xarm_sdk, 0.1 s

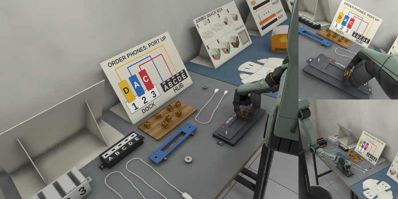R 232 -425 42, 9 19 -98, 95 -31 3, 9, tips 20 36 149, 21 74 151, 8 54 76, -13 52 67. Base. Camera 115 357 660, 48 -68 -56, -86 -49 -14
arm.set_servo_cartesian([232.5, -425.4, 42.0, 178.3, -11.9, 72.0])
arm.set_gripper_position(66)
arm.move_thumb(20.1, 36.0, 148.8)
arm.move_index(21.3, 74.0, 150.7)
arm.move_middle(8.1, 54.1, 75.7)
arm.move_ring(-13.4, 52.1, 67.0)
base.move(0.0, 0.0, 0.0)

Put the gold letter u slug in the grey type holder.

arm.set_servo_cartesian([233.3, -424.9, 43.9, 178.3, -11.9, 72.0])
arm.set_gripper_position(67)
arm.move_thumb(20.5, 35.6, 148.8)
arm.move_index(21.5, 73.8, 150.6)
arm.move_middle(8.0, 53.8, 76.4)
arm.move_ring(-13.4, 52.1, 67.1)
base.move(-0.1, 0.0, 0.0)
